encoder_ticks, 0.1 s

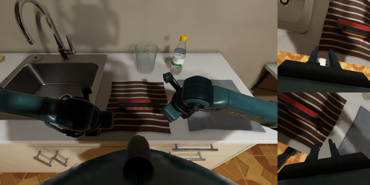R joints 53 41 -68 132 -135 96 36, 391 -118 992, 39 7 -92, 63 -75 21, 32. L joints 79 43 -100 140 -134 89 99, 345 129 983, 42 0 -91, -1 -100 0, 34. Torso joints 481. Base. Head 0 48. Camera 108 0 1408, 67 0 -74, 0 -100 0
2651,2518,1278,3545,510,3144,2454,32,2942,2539,905,3641,526,3058,3179,34,481,0,0,2048,2047,2594

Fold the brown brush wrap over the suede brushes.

2622,2504,1282,3561,472,3173,2562,32,2933,2532,900,3633,514,3056,3181,34,481,0,0,2048,2046,2593
